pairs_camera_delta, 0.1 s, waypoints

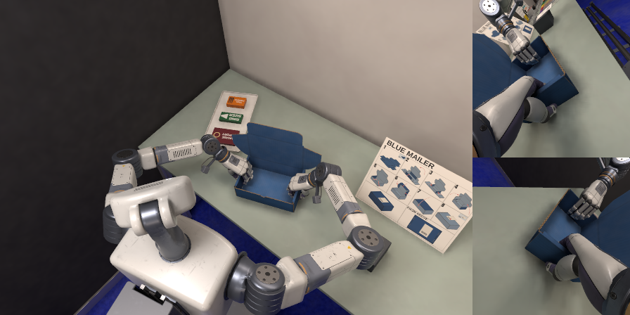R 254 159 1496, 16 57 81, -93 -18 31, 3, tips 16 44 122, 19 62 125, 4 62 123, -12 62 121, -27 63 109. L 19 96 1568, 17 58 79, -91 -21 35, 4, tips 16 -45 121, 21 -63 124, 5 -64 122, -12 -64 121, -27 -69 109. Base. Camera 1352, -12 -57 -81

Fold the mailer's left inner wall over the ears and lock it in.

R: position x=+0 y=+4 z=+4 rotation rx=-0.8 ry=+0.0 rz=+0.0 grip=-3 thumb thumb_x=+3 thumb_y=+30 thumb_z=-18 index index_x=+0 index_y=-20 index_z=-9 middle middle_x=+0 middle_y=-6 middle_z=-2 ring ring_x=+1 ring_y=-4 ring_z=-1 little little_x=+0 little_y=+0 little_z=-1 | L: position x=+3 y=+5 z=+5 rotation rx=+1.8 ry=-4.5 rz=+2.5 grip=-4 thumb thumb_x=+3 thumb_y=-28 thumb_z=-15 index index_x=-1 index_y=+16 index_z=-6 middle middle_x=+0 middle_y=+5 middle_z=-2 ring ring_x=+1 ring_y=+5 ring_z=-1 little little_x=+0 little_y=+0 little_z=+0 | base forward=+0 left=+0 turn_left=+0.0
